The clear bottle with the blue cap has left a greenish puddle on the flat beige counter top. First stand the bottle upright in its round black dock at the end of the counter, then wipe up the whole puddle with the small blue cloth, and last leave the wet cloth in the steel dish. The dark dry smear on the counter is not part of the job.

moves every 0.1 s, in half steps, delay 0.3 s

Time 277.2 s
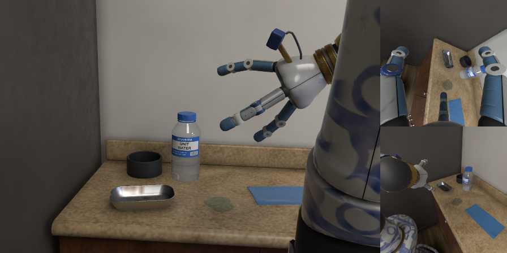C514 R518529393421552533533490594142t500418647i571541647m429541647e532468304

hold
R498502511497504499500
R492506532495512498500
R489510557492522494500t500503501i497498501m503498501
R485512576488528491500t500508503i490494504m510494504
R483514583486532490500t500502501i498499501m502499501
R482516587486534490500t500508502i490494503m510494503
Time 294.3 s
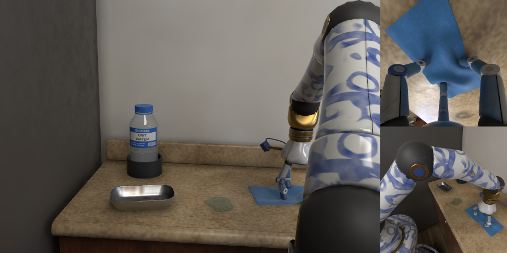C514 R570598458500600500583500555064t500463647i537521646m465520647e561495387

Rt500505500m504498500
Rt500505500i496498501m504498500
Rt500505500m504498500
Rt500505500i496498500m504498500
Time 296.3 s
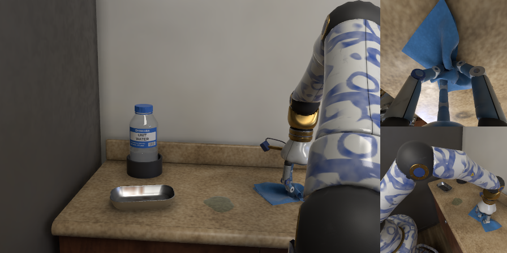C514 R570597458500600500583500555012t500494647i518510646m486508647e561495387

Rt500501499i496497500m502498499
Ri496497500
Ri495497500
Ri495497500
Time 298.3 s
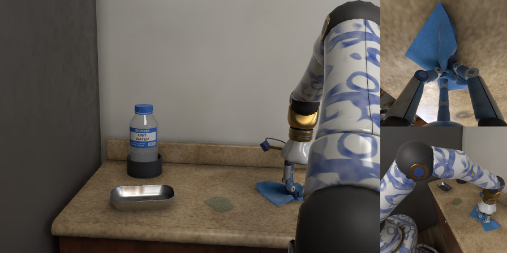C514 R570597458500600500583500555004t500497647i511507646m489507647e561495387

R480456499
R465436498504500501500
R450432497511498502500
R434448494520494503500
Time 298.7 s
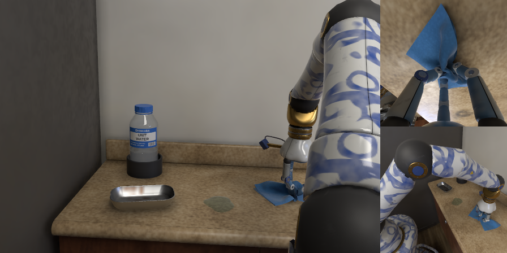C514 R568593458500600500583500555004t500497647i511507646m489507647e560493385

R425472493529494503500
R421488492531492504500
R419496493534492505500
R423500492534492505500
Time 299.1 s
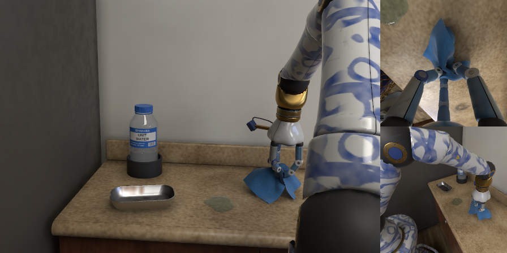C514 R555582457498599515582493557004t500497647i511507646m489507647e554483375

R427500492532492506500
R443500495525494504500
R461500497518496502500
R480500499510498503500
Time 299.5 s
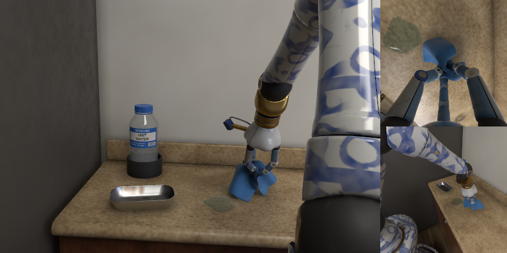C514 R538582456494592538578481559004t500497647i511507646m489507647e548476367

hold
Rm538477464
hold
hold
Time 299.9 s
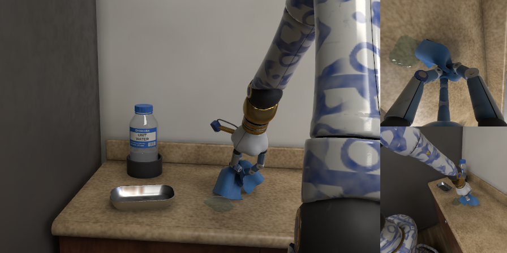C514 R533581456492589546578477559004t500497647i511507646m489507647e546475364

hold
hold
hold
hold
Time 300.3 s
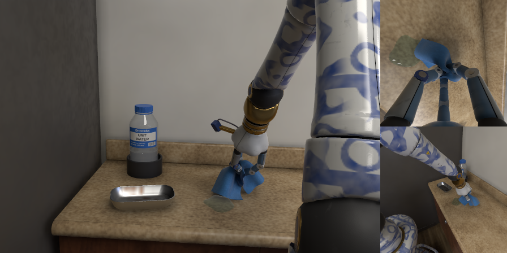C514 R533581456492589545578477559004t500497647i511507646m489507647e546475365

hold
hold
hold
hold
